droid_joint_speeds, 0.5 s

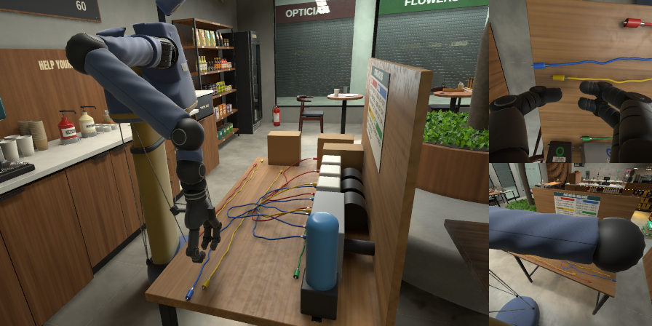R joints 75 97 -109 76 -54 9 -2, 373 -1006 95, 6 -1 -100, 27 96 0, 26, tips 0 -25 158, 15 24 160, -15 24 160. Torso joints 916. Base. Camera 543 -1743 637, -5 94 -34, 100 4 -5

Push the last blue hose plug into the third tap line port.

[-0.14, 0.01, -0.11, -0.24, 0.22, 0.23, -0.09, 0.83, 0.000, 0.000, 0.000, 0.000, 0.000, 0.000, 0.000, 0.000, 0.000, 0.000, 0.000, 0.000, 0.000]
